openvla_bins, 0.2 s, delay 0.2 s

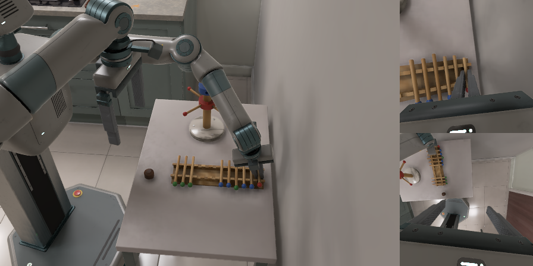R -170 -32 901, 0 72 69, -30 66 -69, 128. L 212 149 1371, 27 52 81, 96 -14 -23, 8. Base. Camera 1082, 0 -72 -69

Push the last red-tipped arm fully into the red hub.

128 128 128 128 128 128 255 128 122 122 128 128 128 0 128 128 128
